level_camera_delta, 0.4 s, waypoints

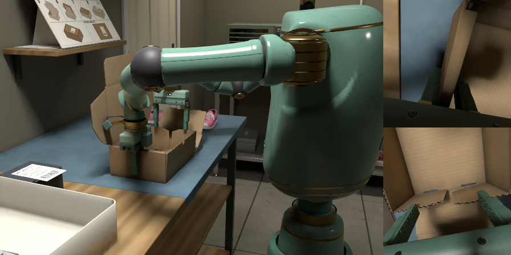R -69 385 1349, -3 99 -11, -95 0 30, 96. L -157 456 1127, 1 100 0, 35 -1 94, 21. Base. Camera 487, 0 28 96, 100 -1 0

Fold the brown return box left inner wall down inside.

R499506500500500499501 L500498500499499500488 B500500500
